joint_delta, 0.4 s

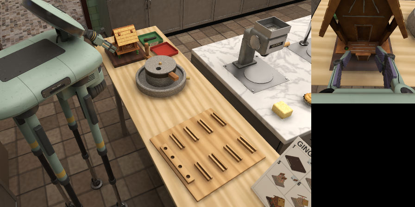R joints -97 61 49 106 91 93 25, 631 349 94, 65 -27 -71, -39 -92 0, 66. Torso joints 619. Base. Camera -289 -984 1045, 51 52 -69, 68 -73 -5

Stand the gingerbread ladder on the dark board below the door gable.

R495511489498485510498500 B500500500
